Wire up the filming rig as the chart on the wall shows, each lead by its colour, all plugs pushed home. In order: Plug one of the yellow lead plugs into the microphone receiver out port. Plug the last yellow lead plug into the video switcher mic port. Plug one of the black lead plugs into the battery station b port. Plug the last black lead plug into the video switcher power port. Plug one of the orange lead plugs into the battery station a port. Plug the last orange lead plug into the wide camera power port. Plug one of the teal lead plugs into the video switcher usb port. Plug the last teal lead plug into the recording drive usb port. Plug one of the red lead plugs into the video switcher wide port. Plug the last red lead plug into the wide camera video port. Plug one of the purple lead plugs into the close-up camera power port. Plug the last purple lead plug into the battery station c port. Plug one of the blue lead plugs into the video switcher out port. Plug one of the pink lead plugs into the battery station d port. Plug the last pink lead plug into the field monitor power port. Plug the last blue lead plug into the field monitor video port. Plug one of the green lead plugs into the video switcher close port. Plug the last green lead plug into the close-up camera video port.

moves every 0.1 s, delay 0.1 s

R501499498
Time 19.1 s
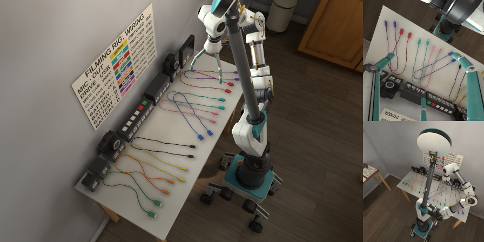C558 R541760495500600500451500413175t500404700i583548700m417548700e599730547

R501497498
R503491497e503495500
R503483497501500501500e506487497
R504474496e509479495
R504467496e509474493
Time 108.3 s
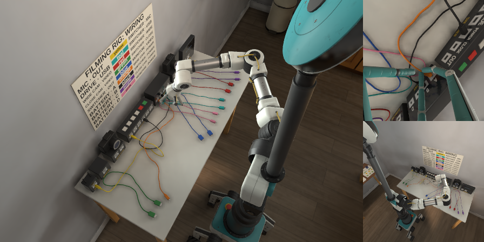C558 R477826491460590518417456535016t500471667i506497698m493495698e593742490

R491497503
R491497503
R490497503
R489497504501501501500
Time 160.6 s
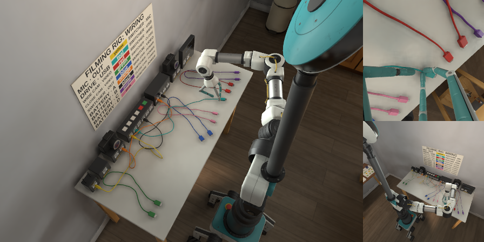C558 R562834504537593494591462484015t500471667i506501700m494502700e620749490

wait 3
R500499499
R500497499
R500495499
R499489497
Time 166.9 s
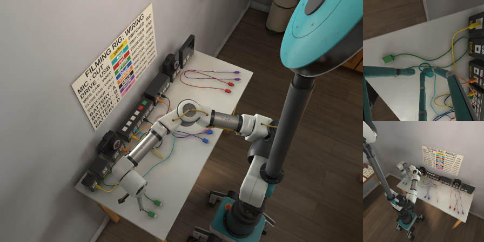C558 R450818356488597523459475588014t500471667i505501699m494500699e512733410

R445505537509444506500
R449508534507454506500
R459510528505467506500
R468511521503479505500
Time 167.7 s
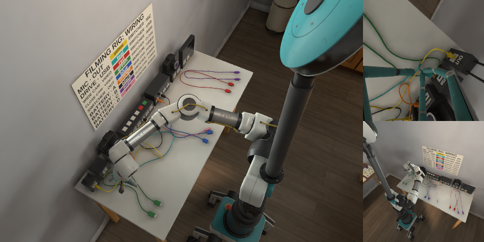C558 R425823371467593518418462544014t500471667i505502699m494500699e513738419

hold
hold
hold
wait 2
R498500501502497502500
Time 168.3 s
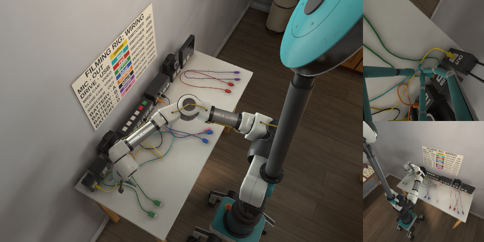C558 R425824371466593518418462544014t500471667i505502699m494500699e513739419

R496501503504495505500
R494503505506493507500
R493503506507492507500
R492503506507492507500
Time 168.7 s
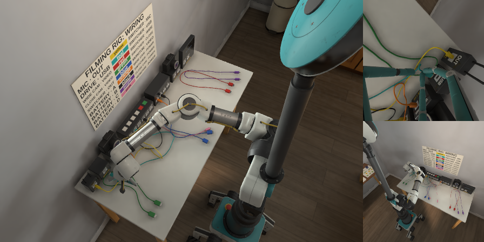C558 R423825373460589520418455536014t500471667i505502699m494500699e513738420

R492503506506492507500
R493502505504494506500
R495501504
R496500503
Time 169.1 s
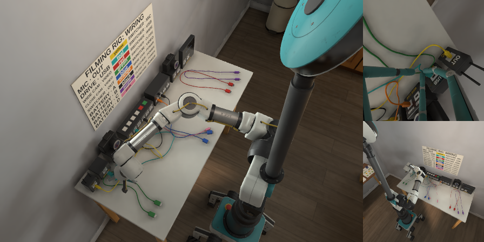C558 R420825375453586521419449528014t500471667i505502699m494500699e513737421

R497501501
R498500501
R498500501
R498499501
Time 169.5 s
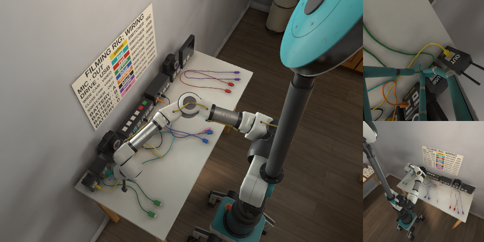C558 R419826376452585521419448527014t500471667i505502699m494500699e513737421

R497499501
hold
R497498500
hold
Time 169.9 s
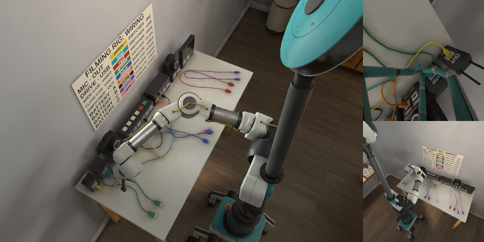C558 R418826376452585521419448527014t500471667i505501699m494499699e513738421

hold
R499499500
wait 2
R498499501
R496499502
R494499502
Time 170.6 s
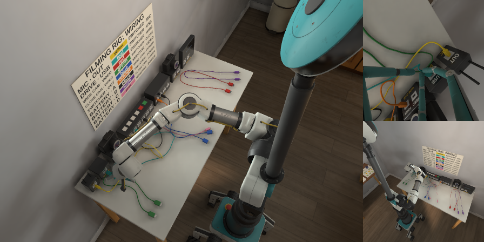C558 R417826376452585521419448527015t500471667i506500699m494498699e513738421

R493499502500501500500
R492499503500502500500i496504499m505507499
R492499503501503500500i494508499m508514499
R491499504501503501500i491513499m507514499
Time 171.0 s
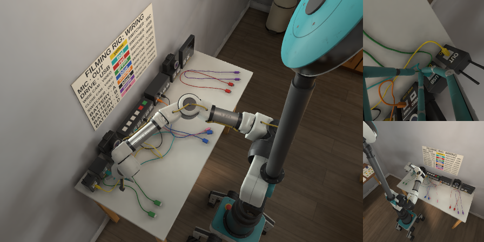C558 R416825377453586521419449528016t500471667i506497698m494495697e513739420

R491498505501503501500i489512498m506515499
R490498506i488511498m506515500
R489498507501503501500i487511499m507515502
R489498507
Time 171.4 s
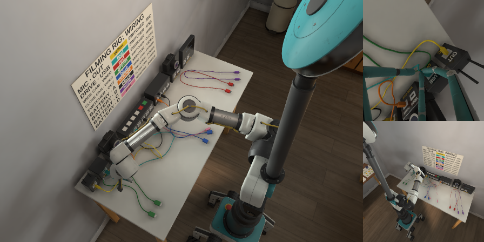C558 R415825377454586523420449530015t500471667i505500697m492497697e512739418

R488498507501503501500
R488498508
R490499507
R496500505
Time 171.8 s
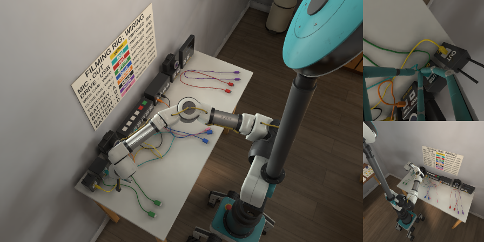C558 R414825377455586524420449532017t500471667i504496697m491494697e512740416

R502502502
R506503500
R508504499
R507503499
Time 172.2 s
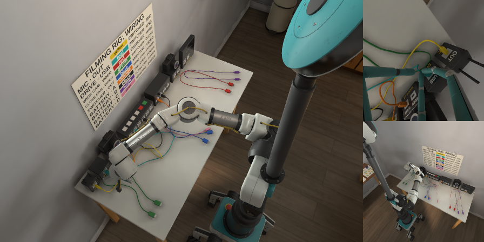C558 R416826377455586524421449533015t500471667i504502698m492500699e512739417

R505502499
Ri498495498m507497498
Ri497488496m511492495
Ri495483495m515489493
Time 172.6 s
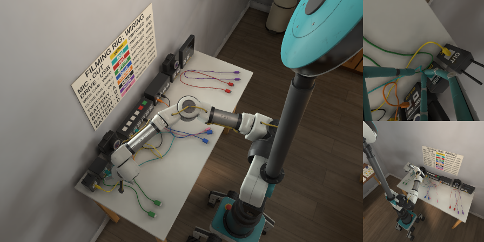C558 R417826376454585525421448532018t500471667i505507699m492506700e512739418

Ri491485494m517490492
Ri487490494m518493492
Ri483496494m518498493
hold
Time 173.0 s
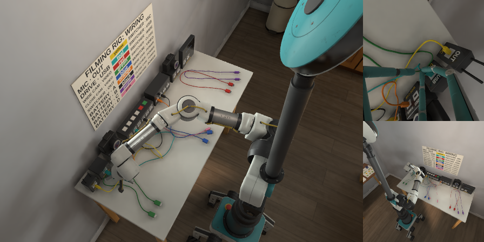C558 R417826377454585525421448533015t500471667i507496698m497497697e512739418

Ri506503500m485508503
Ri511504499m484507503
Rm482506504
Ri503504501m493504502
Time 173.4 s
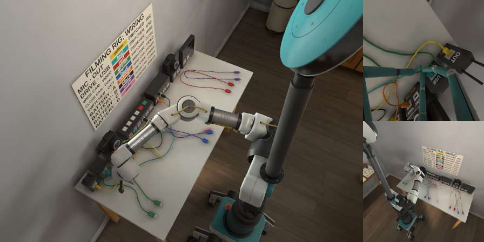C558 R417827376454585525421448532022t500471667i511499697m488502699e512739418

Ri497504502m503502500
Ri496504502m507501499
Rm506500499
Ri498501500
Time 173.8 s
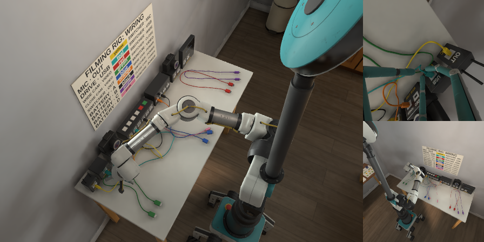C558 R417826376454585525421448532026t500471667i513505699m485506700e512739418

Ri499501500m501501500
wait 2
Ri491495498m509495498
hold
Rm508496499
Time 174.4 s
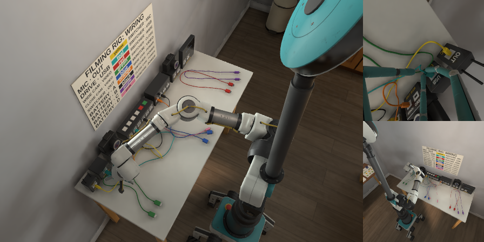C558 R417826376454585525421448532021t500471667i509505699m490505699e512739418

Ri495498499m505498499
Ri493497498m508498498
Ri490497498m510497497
Ri488496496m513497495
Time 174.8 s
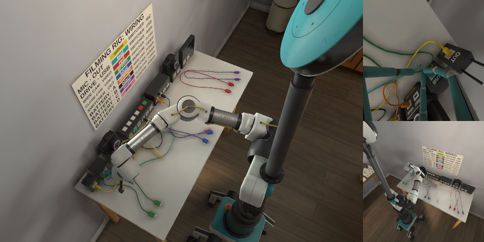C558 R417826376454585525421448532015t500471667i506502699m494502699e512739418

Ri485496495m515497494
Ri483496493m517497493
hold
Ri498500499m501501500
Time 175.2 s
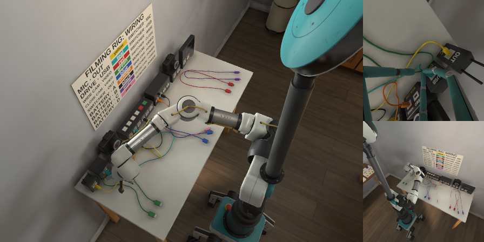C558 R417826376454585525421448532012t500471667i505501699m496501698e512739418

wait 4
R500500500
hold
hold
Ri506505501m489509502
Rm488510501
